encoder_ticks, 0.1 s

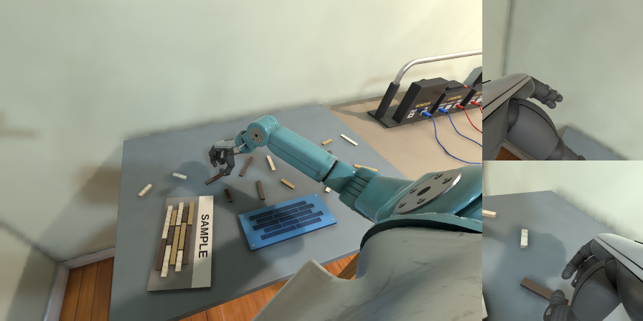R joints 23 42 -14 93 54 -60 20, 531 -312 889, -1 38 -93, 100 -3 -2, 10, tips 17 29 106, 18 65 108, 6 43 74. L joints 102 34 -34 109 73 -97 110, 461 95 1432, 22 -83 -51, -94 -32 11, 96, tips 15 12 123, 21 -106 124, 4 -106 125. Torso joints 348. Base. Head -41 44. Camera 116 -53 1407, 54 -47 -70, -65 -76 0
2313,2522,1889,3101,2665,1366,2273,10,17,29,106,18,65,108,6,43,74,3212,2430,1657,3288,2883,947,3302,96,15,12,123,21,-106,124,4,-106,125,348,0,0,2048,1584,2553

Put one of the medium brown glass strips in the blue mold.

2311,2521,1891,3104,2660,1366,2280,10,17,29,106,17,64,108,6,43,74,3212,2430,1657,3288,2883,947,3302,96,15,12,123,21,-106,124,4,-106,125,348,0,0,2048,1585,2553
